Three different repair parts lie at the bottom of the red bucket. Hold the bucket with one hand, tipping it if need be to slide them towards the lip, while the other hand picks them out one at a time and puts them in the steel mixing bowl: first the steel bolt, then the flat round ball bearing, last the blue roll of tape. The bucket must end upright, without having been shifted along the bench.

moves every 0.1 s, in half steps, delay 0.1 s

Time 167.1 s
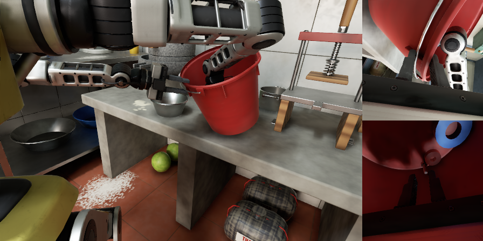C525 R541586430521598499568485428022e543498368 L507546419595519525519402503026e386531386

R514524499
R512520502
R508514503e497508503
R503510503e497510499
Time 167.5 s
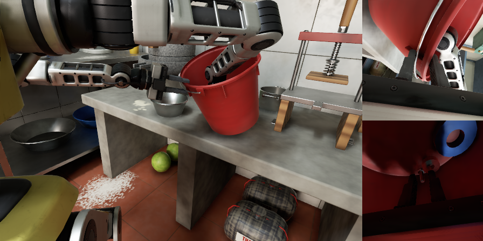C525 R543591430522598499570484431022e543499370 L507546419595519525519402503026e386531386

hold
hold
hold
R500500500500498500478
hold
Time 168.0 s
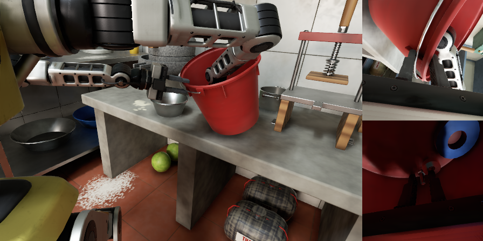C525 R544591430522598499570484431022e543500370 L507546420595519525519402503026e386531386

hold
hold
hold
hold
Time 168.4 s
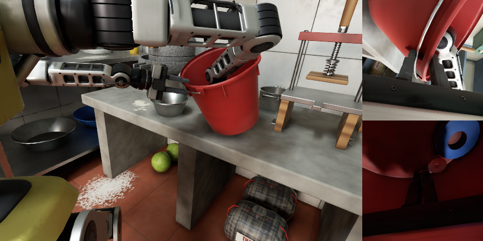C525 R544591430522598500571484431006e543500370 L507546420595519525519402503026e386531386

R494480500
R486458501501502502500
R474430506
R462412508500504504500
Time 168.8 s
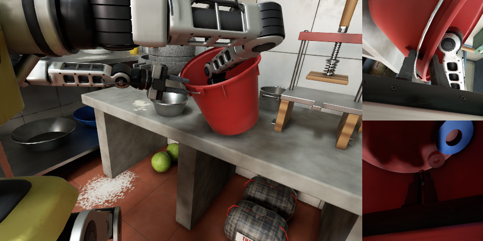C525 R541583430521598500570485431006e544499366 L507546420595519525519402503026e386531386

R455404511498504505500
R449404513498504507500
R446406515498506507500
R445408513498506507500
